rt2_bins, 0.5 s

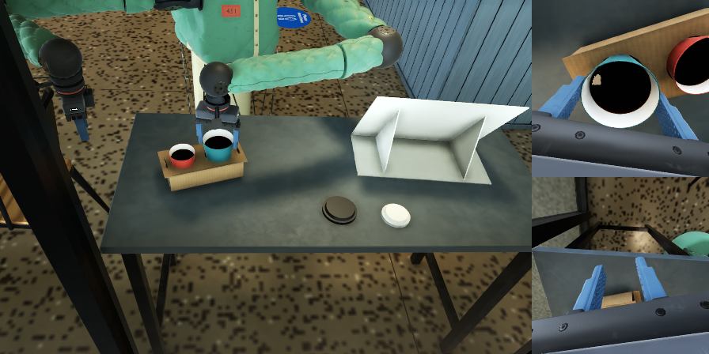R 596 -579 1032, 0 0 -100, -100 1 0, 41. L 650 -233 955, 0 0 -100, -48 -87 0, 91. Base. Camera 1547 -464 1765, -64 28 -72, 34 94 6

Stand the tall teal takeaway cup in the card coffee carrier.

0 134 141 127 128 128 128 67 128 128 128 128 127 128 10 128 128 128
